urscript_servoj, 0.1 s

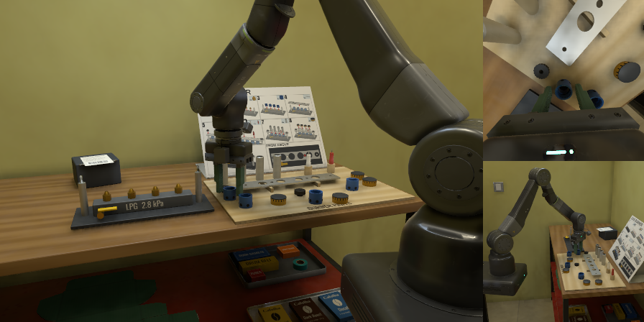R joints -45 46 85 0 49 76, 473 317 34, 0 0 -100, -51 -86 0, 47. Torso joints 435. Base. Camera -409 337 325, 97 -6 -24, -6 -100 -1
servoj([-0.7801, 0.8014, 1.4800, -0.0037, 0.8572, 1.3200])
rq_move(147)
set_torso([0.435])
set_base([0.000, 0.000, 0.0000])

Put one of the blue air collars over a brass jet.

servoj([-0.7804, 0.8058, 1.4811, -0.0036, 0.8508, 1.3203])
set_base([0.000, 0.000, -0.0002])
